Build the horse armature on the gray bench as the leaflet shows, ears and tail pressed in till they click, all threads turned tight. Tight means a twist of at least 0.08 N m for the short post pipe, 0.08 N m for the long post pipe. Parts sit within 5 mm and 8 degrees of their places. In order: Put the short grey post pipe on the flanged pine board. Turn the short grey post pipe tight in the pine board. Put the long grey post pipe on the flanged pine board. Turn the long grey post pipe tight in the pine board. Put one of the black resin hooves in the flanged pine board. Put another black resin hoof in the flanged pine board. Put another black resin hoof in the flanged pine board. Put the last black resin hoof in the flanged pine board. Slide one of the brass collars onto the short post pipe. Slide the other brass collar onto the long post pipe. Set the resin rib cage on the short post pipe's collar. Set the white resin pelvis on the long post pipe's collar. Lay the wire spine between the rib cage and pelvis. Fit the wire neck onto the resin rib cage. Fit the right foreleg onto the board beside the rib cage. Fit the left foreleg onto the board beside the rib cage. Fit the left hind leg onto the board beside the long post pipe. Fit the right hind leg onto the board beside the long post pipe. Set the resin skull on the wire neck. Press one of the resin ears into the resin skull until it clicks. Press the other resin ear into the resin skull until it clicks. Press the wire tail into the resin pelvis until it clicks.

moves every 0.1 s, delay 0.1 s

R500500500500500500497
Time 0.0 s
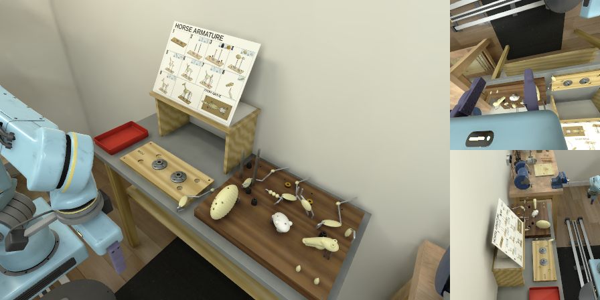C537 R445611320499600500421499562072e376556361

R501500506500498500500
R503500515500496500493
R506500529500493500500
R508500542500490500492
R509500552500487500500
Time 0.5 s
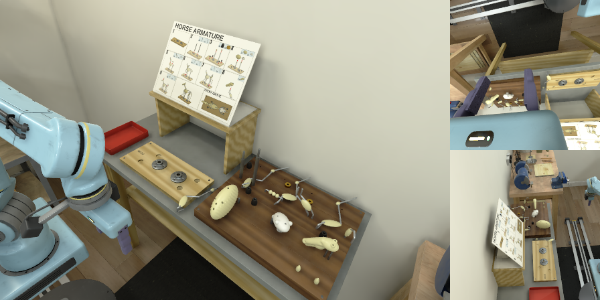C537 R447611332499600500415500553056e373555363

R510500557500486500491
R511500560501485500500
R512500559501485500491
R512500560500485500500
R512500561500485500492
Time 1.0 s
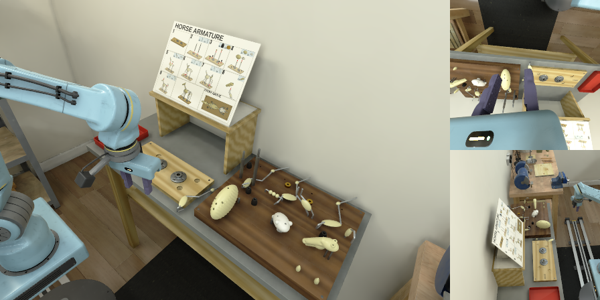C537 R452611364500600499404500528040e371555367

R510500557501486500500
R509500553501486500496
R508500543500489500500
R506501532500492500500
R504500517501496500500
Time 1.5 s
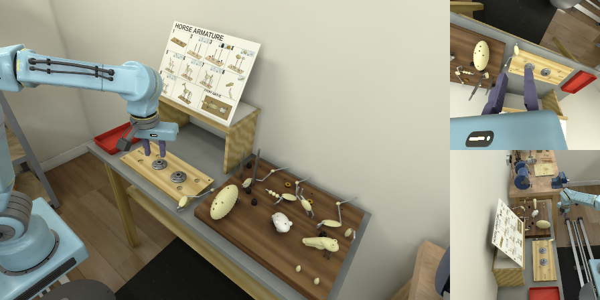C537 R455611390499600499400499505029e377556373

R501500506501498500500
hold
hold
hold
R501500500 B500497500
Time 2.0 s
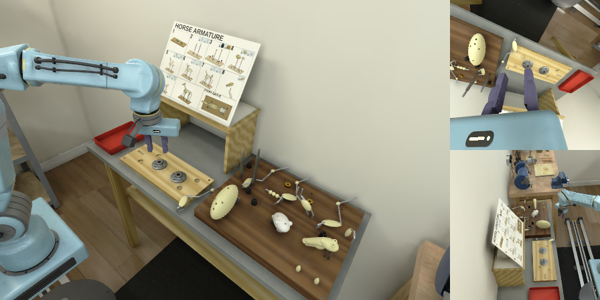C537 R455611392499600500400499504029e377556374

B500488500
B500476500
B500464500
B500454500
B500447500
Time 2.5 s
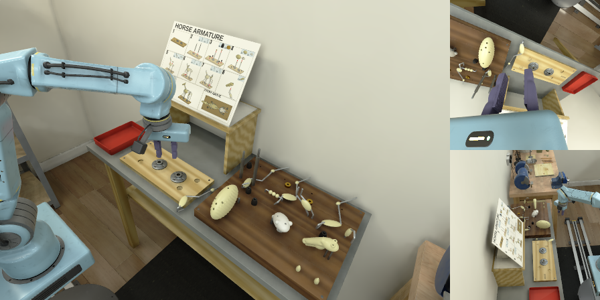C537 R467611383500600500400500504029e389556365

B500442500
B500438500
B500437500
B500438500
B500443500
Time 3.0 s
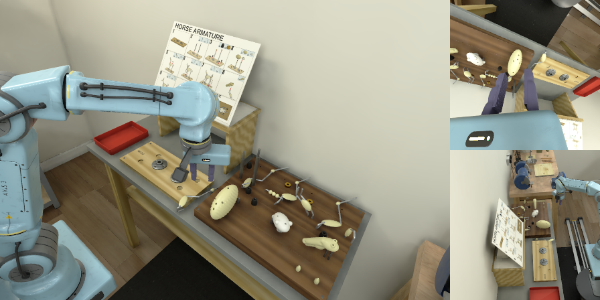C537 R493611362499600500400499504029e415556344

B500449500
B500457500
B500468500
B500479500
B500490500
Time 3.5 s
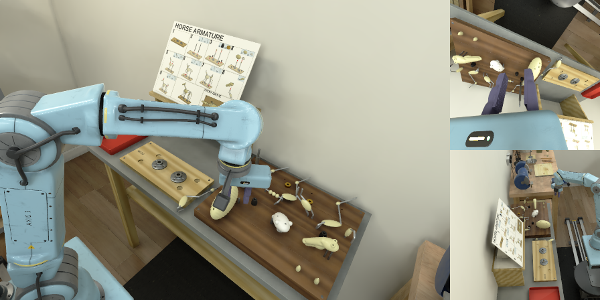C537 R509611349499600500400499504029e430556332

hold
hold
hold
hold
hold
R502503510500498500500
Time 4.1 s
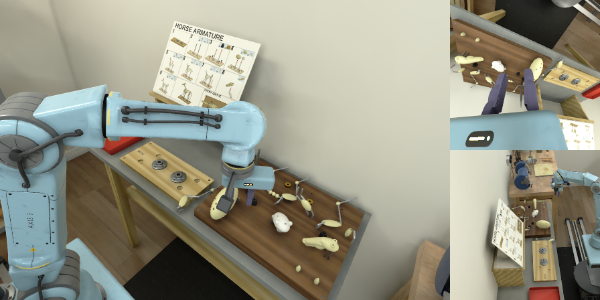C537 R510611349499600500400499504029e432556331

R504506521500495500500
R507510536500491500500
R509513547500488500500
R510516555500486500500
R510517558500485500500
